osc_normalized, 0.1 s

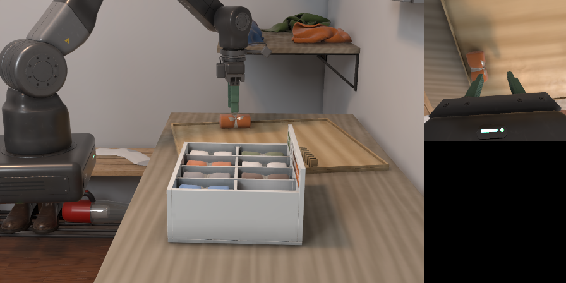R 527 230 82, 0 -1 -100, 0 -100 1, 54. Base. Camera 363 -1267 419, 7 96 -28, 100 -7 0

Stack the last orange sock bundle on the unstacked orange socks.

[0.017, 0.080, -0.008, 0.001, 0.000, 0.005, 0.02, 0.000, 0.000, 0.000]
